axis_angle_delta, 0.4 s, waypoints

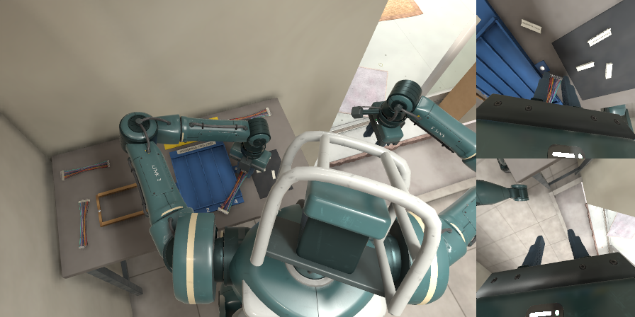R 401 -248 954, 0 3 -100, 99 14 0, 46. L 367 109 825, -8 14 -99, -41 -91 -10, 24. Base. Camera -102 134 1812, 46 0 -89, 0 -100 1

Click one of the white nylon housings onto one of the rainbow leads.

right position: 1.9 3.6 0.4; rotation: 0.62 0.34 -0.70 21.6
left position: 1.6 -1.1 6.7; rotation: -0.61 -0.15 -0.78 20.6; gripper: 0.0
base: 0.0 0.0 0.0
